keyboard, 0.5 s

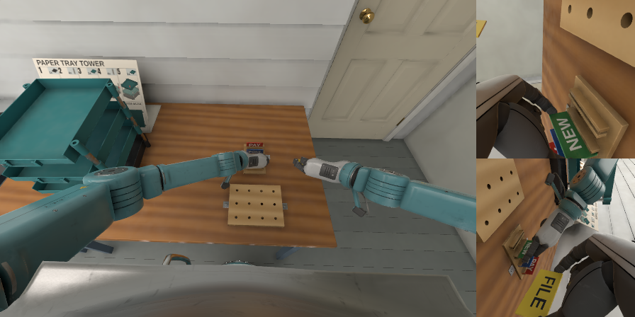R 225 514 325, 7 71 70, -98 -10 20, 44, tips 15 6 124, 15 88 125, 6 44 69. L 66 629 427, 2 70 71, -100 0 3, 45, tips 15 -6 124, 15 -87 125, 6 -44 69. Base. Camera 673, 0 83 56, 100 0 0

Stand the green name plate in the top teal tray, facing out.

R> x15 L> a3 r75 s8 e1 x15
